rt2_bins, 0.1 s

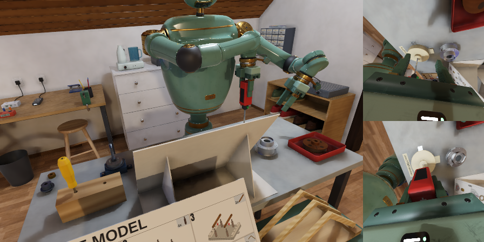R 317 87 217, 1 1 -100, 100 0 1, 42. L 405 219 159, -23 -41 -88, 87 -49 1, 65. Base. Camera 1035 -496 516, -85 31 -43, 38 92 -6

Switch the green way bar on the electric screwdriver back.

0 128 128 126 128 128 128 181 128 128 128 128 128 128 105 128 128 128
